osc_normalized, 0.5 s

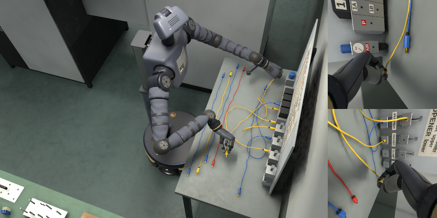R 481 -355 92, 16 -69 -71, 97 23 0, 2, tips 15 35 125, 16 59 127, 7 44 64, -10 42 57, -22 41 52. L 667 293 55, 46 54 -70, -77 64 0, 3, tips 15 -33 124, 16 -58 126, 6 -44 65, -10 -42 58, -22 -41 52. Base. Camera 582 -1163 1689, -27 50 -82, 94 34 -11

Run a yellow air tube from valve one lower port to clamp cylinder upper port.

[0.144, 0.010, 0.371, 0.000, -0.007, 0.564, 1.00, 0.008, 0.038, -0.018, 0.011, -0.033, -0.017, 0.000, 0.000, -0.007, 0.002, 0.005, -0.007, -0.002, 0.000, -0.006, -0.241, -0.481, 0.243, -0.002, -0.002, -0.334, 1.00, -0.001, 0.003, 0.002, -0.001, -0.004, 0.002, 0.000, -0.007, -0.013, 0.001, -0.006, -0.013, -0.005, -0.007, -0.001, 0.000, 0.000, 0.000]
